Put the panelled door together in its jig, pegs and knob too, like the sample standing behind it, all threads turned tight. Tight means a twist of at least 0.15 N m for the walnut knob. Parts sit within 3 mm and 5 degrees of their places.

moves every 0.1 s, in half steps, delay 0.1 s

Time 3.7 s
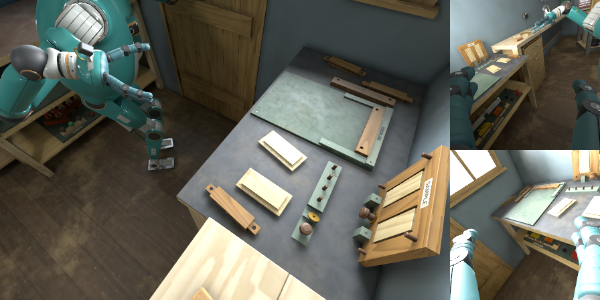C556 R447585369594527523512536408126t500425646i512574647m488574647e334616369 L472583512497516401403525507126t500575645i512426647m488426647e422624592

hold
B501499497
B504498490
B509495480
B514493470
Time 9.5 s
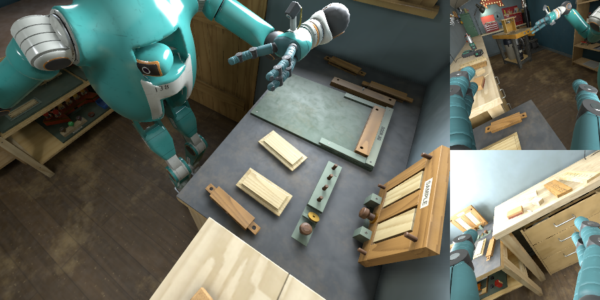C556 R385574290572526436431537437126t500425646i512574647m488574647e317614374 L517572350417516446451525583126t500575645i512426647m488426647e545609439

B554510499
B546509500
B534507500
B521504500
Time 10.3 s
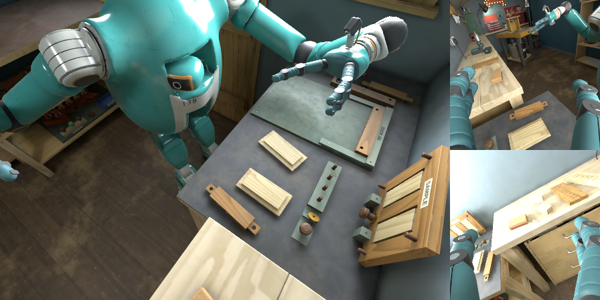C556 R405574276572526436431536438126t500425646i512574647m488574647e341614358 L537571336417516447451525584126t500575645i512426647m488426647e569609422

hold
R503500497
hold
hold
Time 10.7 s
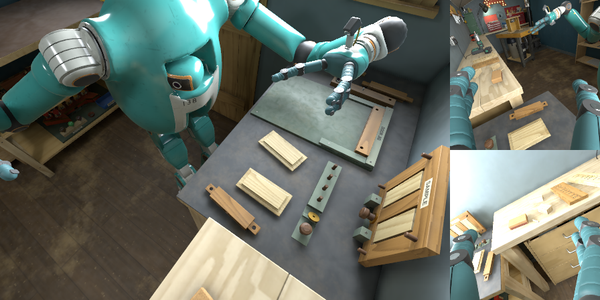C556 R406574275572527436431536438126t500425646i512574647m488574647e341614358 L538572336417516447451525584126t500575645i512426647m488426647e569609422

hold
R500502500 L499496499500500503500t500499500i500501500m500501500
R492514500506502503500 L493480493503500514500t500491500i500509500m500509500
R483532501511504505500 L484456485507502528500t500488500i500512500m500512500
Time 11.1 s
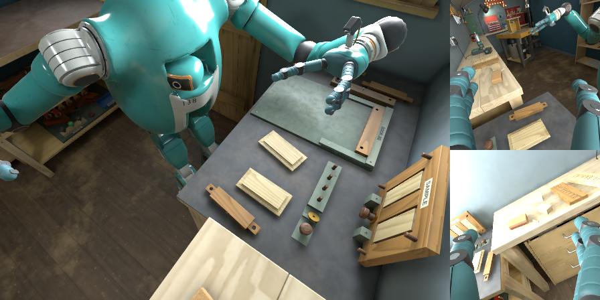C556 R406574275572527436431537438126t500425646i512574647m488574647e341614358 L538571336417514447450524584126t500574646i512427647m488427647e569609422

R473550500517506508500 L472428474511502546500t500489500i500511500m500511500
R465564497524508509500 L463408466515502560500t500492500i500511500m500511500
R455580502530510512500 L463396460522506573500t500493500i500511500m500511500
R448590506533512512500 L465388459525508581500t500494500i500511500m500511500
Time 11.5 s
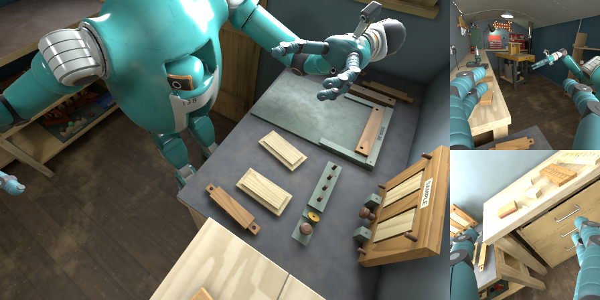C556 R399587275567541438426541447126t500425646i512574647m488574647e340613363 L531553330415488448448495586101t500560646i512442647m488442647e566610415

R445596512536512512500 L473394458530512582500t500494500i500511500m500511500
R444596516538512509500 L483406457535516582500t500494500i500511500m500511500
R444596522538512506500 L490420455538518582500t500493500i500510500m500510500
R447596527538512506500 L493432452539520578500t500492500i500504500m500504500
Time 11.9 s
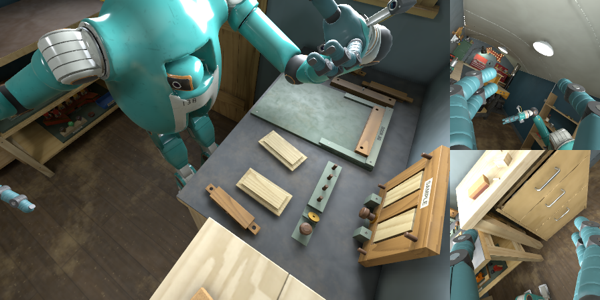C556 R387608279558561446419548467126t500425646i512574647m488574647e339610372 L526530320429452448475449582080t500553646i512456647m488456647e560610404

R449596531538512503500 L495446449541522576500t500491500i500504500m500504500
R450596536538512500500 L500462445544522576500t500491500
R455598540538512497500 L501478441546524573500t500496499i500506499m500506499
R459598544538514494500 L498488441548524572500t500501500i500501500m500501500
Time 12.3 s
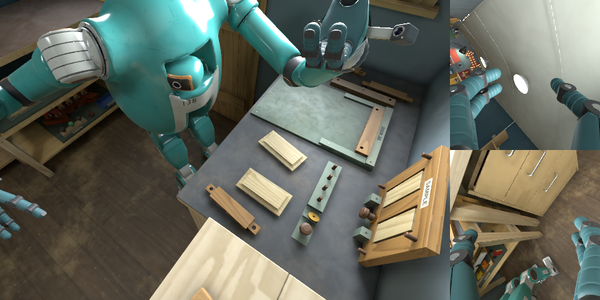C556 R375633288554576463417555492126t500425646i512574647m488574647e340609381 L526519307455436438532424556064t500542646i512461647m488461647e558606398

R466598545538514492500 L492504438549522573500t500497500i500502500m500502500
R472600548538514489500 L488520434552522573500t500497500i500498500m500498500
R478604547538516486500 L484536433555520570500i500499500m500499500e522434494
R486606547535518483500 L481546436555518567500e514436488
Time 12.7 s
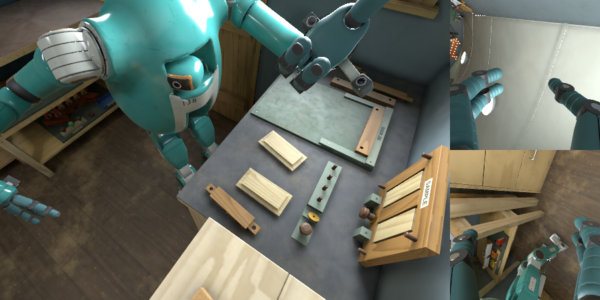C556 R369652297557579477422561514126t500425646i512574647m488574647e342611384 L524521294474442423572435524062t500540646i512462647m488462647e562597398

R495606547533520482500 L473564442557516567500e507442484
R503606544531522482500 L464580447562512566500e498452479
R511608541529524483500 L456592456564508563500
R517610538526524484500e538546503 L451600465566504561500
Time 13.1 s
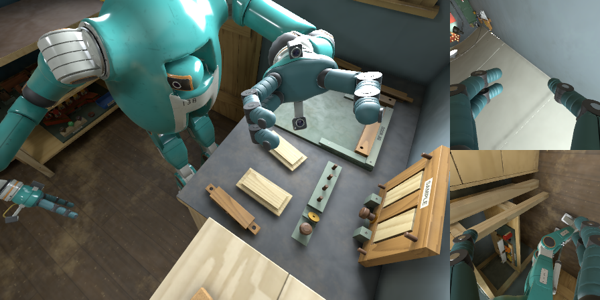C556 R369675307566574487436565541126t500425646i512574647m488574647e347618387 L518537281487471405597476494062t500540646i512461647m488461647e563586394

R522610537525524485500e541548503 L446612479567498557500e488482481
R527608536524526486500e542546501 L443622496571494553500e472490466
R528608534524526489500e542542499 L445626512572488548500e468500464
R531606531521526492500e542540496 L446620529571484541500
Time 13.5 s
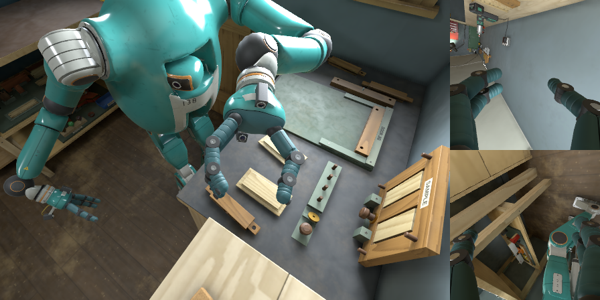C556 R374699315572568487453562563126t500425646i512574647m488574647e356628387 L506564278492518402598522496062t500540646i512461647m488461647e558582387

R532608533521526495500e545538496 L452620545570478533500
R532608533520526499500e545538493 L460616564570472524500
R529606533520526505500e544536491 L467608579568468515500
R527606536520526508500 L476598593567466508500
